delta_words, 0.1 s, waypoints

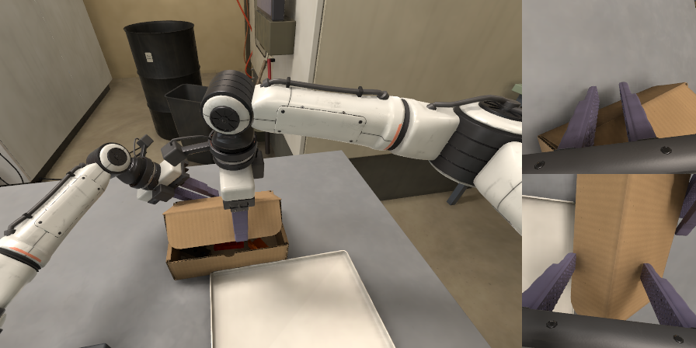R -45 385 337, -3 99 17, -15 -17 97, 90. L -139 478 474, 60 72 34, 76 -65 3, 29. Base. Head -10 40. Camera 533, 0 64 77, 100 0 0

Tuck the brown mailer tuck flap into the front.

R down 17 away 8 tipaway 0 close 1 L right 1 down 1 near 1 tipright 1 open 1 E505495
